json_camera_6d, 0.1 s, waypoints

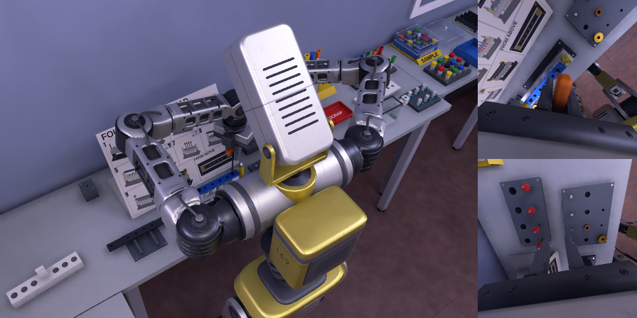R 103 -123 1499, -3 65 76, 65 59 -48, 26. L -17 -14 1342, -3 65 76, 87 39 -29, 15. Base. Camera 1216, 3 -65 -76
{"right": {"position": [0.103, -0.123, 1.499], "rotation": [0.762, -0.478, 0.437, 0.647, 0.590, -0.482], "gripper": 0.026}, "left": {"position": [-0.017, -0.014, 1.342], "rotation": [0.485, -0.656, 0.578, 0.874, 0.388, -0.293], "gripper": 0.015}, "base": [0.000, 0.000, 0.000]}

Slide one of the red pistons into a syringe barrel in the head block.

{"right": {"position": [0.047, -0.121, 1.526], "rotation": [0.728, -0.508, 0.460, 0.685, 0.566, -0.459], "gripper": 0.026}, "left": {"position": [-0.023, -0.031, 1.317], "rotation": [0.492, -0.654, 0.574, 0.870, 0.395, -0.296], "gripper": 0.000}, "base": [0.000, 0.000, 0.000]}
